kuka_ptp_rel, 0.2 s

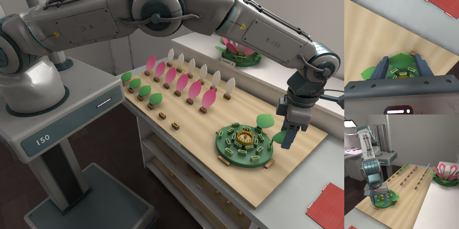R joints -25 69 14 48 -15 63 20, 660 359 96, 1 0 -100, 30 -96 0, 57. Torso joints 573. Base. Camera 689 -186 549, -48 61 -63, 79 61 -2

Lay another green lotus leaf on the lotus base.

PTP_REL {A1 -0.07, A2 0.78, A3 0.01, A4 -0.35, A5 0.02, A6 -0.23, A7 -0.27}
GRIP(53.7)
